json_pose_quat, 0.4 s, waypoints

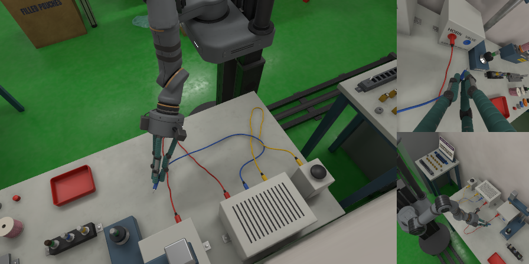R 453 479 102, 47 57 -67, 43 52 74, 14. Base. Camera 425 791 815, -18 -49 -86, -92 40 -4
{"arm": {"position": [0.453, 0.479, 0.102], "rotation": [0.139, 0.309, 0.861, 0.380], "gripper": 0.014}, "base": [0.000, 0.000, 0.000]}

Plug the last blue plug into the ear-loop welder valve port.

{"arm": {"position": [0.488, 0.523, 0.097], "rotation": [0.046, 0.105, 0.907, 0.405], "gripper": 0.000}}
